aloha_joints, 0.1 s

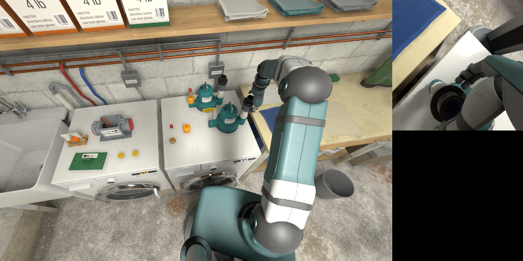R joints -4 47 78 56 160, 680 45 224, 54 25 -80, -73 -33 -60, 78, tips 15 0 124, 21 93 125, 4 93 125. Torso joints 792. Base. Head 15 58. Camera 7 191 879, 51 14 -85, 26 -97 0
[-0.077, 0.817, 1.360, 0.969, 2.791, 0.81, 0.015, 0.000, 0.124, 0.021, 0.093, 0.125, 0.004, 0.093, 0.125, 0.792, 0.000, 0.000, 0.000, 0.262, 1.012]

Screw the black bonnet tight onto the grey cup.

[-0.051, 0.828, 1.341, 0.977, 2.411, 0.81, 0.015, 0.000, 0.124, 0.021, 0.093, 0.125, 0.004, 0.093, 0.125, 0.792, 0.000, 0.000, 0.000, 0.260, 1.010]
